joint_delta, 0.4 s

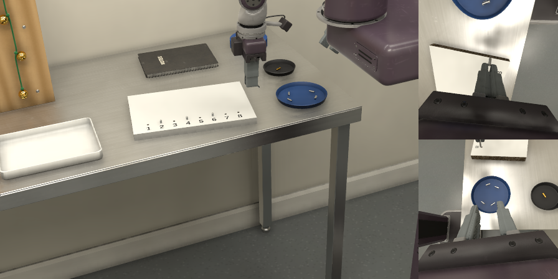R joints -11 46 43 76 78 44 22, 411 33 129, -9 67 -74, 99 13 -1, 34. L joints 13 47 29 103 61 -1 7, 385 263 91, 3 2 -100, -99 16 -3, 4. Torso joints 847. Camera -1006 836 855, 81 -26 -52, -34 -94 -6

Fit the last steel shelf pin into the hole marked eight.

L440494558493485311529501
